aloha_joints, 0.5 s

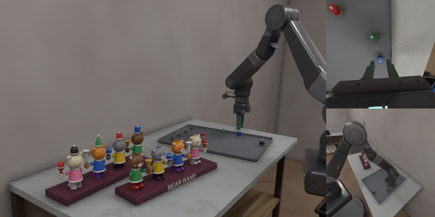R joints 33 48 84 0 47 -26, 459 -341 59, 0 0 -100, -12 -99 0, 34. Torso joints 441. Base. Camera 254 1192 458, 37 -91 -21, -93 -38 2
[0.581, 0.846, 1.470, -0.003, 0.826, -0.459, 0.31, 0.441, 0.000, 0.000, 0.000]

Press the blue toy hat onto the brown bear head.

[0.578, 0.867, 1.476, -0.003, 0.799, -0.456, 0.31, 0.441, 0.000, 0.000, 0.000]
